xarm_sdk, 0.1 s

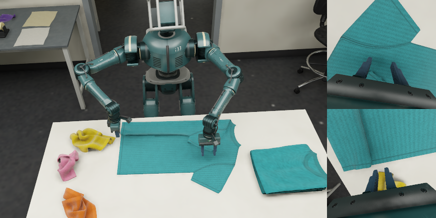R 444 -313 860, -1 -1 -100, 100 -1 -1, 19. L 614 193 856, 22 0 -98, 0 -100 1, 54. Base. Camera 1665 -32 2281, -70 0 -71, 3 100 -4
right.set_servo_cartesian([443.8, -313.2, 859.8, -179.7, 0.3, 89.5])
right.set_gripper_position(144)
left.set_servo_cartesian([613.8, 192.7, 856.1, 179.7, -12.5, 0.3])
left.set_gripper_position(414)
base.move(0.0, 0.0, 0.0)

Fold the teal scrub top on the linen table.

right.set_servo_cartesian([483.5, -306.1, 857.8, -179.7, 0.2, 89.6])
right.set_gripper_position(221)
left.set_servo_cartesian([646.5, 195.5, 855.7, 179.5, -18.6, 0.3])
left.set_gripper_position(383)
base.move(0.2, 0.0, 0.0)
